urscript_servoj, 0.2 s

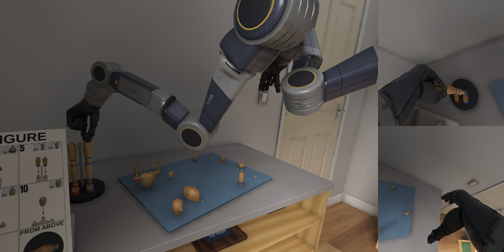R joints -61 67 51 103 -55 -97 -20, 507 -64 369, 0 0 -100, 100 0 0, 96, tips 15 -12 123, 21 106 124, 4 106 125, -13 107 122, -28 104 102. L joints 26 42 33 77 -20 -75 -17, 453 612 193, -9 8 -99, -69 -73 0, 1, tips 15 -35 124, 16 -58 125, 6 -44 74, -10 -40 66, -21 -39 60. Torso joints 733. Base. Camera -250 414 394, 95 -20 -22, -19 -98 4
servoj([-1.0595, 1.1723, 0.8831, 1.7896, -0.9600, -1.6861, -0.3429]) # right
rq_move(0) # right
set_thumb([0.015, -0.012, 0.123]) # right
set_index([0.021, 0.106, 0.124]) # right
set_middle([0.004, 0.106, 0.125]) # right
set_ring([-0.013, 0.107, 0.122]) # right
set_little([-0.028, 0.104, 0.102]) # right
servoj([0.4462, 0.7386, 0.5828, 1.3485, -0.3495, -1.3140, -0.2883]) # left
rq_move(253) # left
set_thumb([0.015, -0.035, 0.124]) # left
set_index([0.016, -0.058, 0.125]) # left
set_middle([0.006, -0.044, 0.074]) # left
set_ring([-0.010, -0.040, 0.066]) # left
set_little([-0.021, -0.039, 0.060]) # left
set_torso([0.733])
set_base([0.000, 0.000, 0.0000])

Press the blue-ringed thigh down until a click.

servoj([0.4454, 0.7356, 0.5833, 1.3490, -0.3487, -1.3120, -0.2877]) # left
rq_move(250) # left
set_thumb([0.015, -0.034, 0.124]) # left
set_index([0.016, -0.058, 0.126]) # left
set_middle([0.006, -0.044, 0.075]) # left
